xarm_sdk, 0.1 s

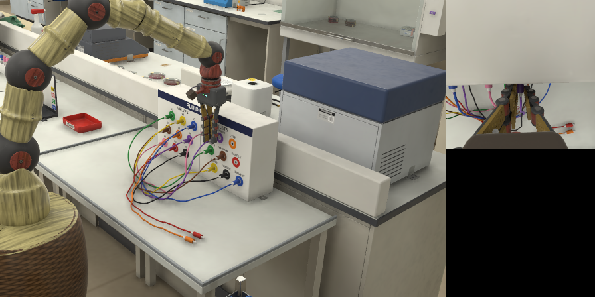R 652 -98 193, 5 -1 -100, 2 -100 1, 12. Base. Camera -499 -1369 889, 63 67 -39, 74 -67 4
arm.set_servo_cartesian([651.9, -97.7, 193.1, 179.5, -3.0, 1.0])
arm.set_gripper_position(78)
base.move(0.0, 0.0, 0.0)

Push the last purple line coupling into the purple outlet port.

arm.set_servo_cartesian([656.4, -97.5, 193.6, 179.6, -3.1, 1.0])
arm.set_gripper_position(0)
base.move(0.0, 0.2, 0.0)
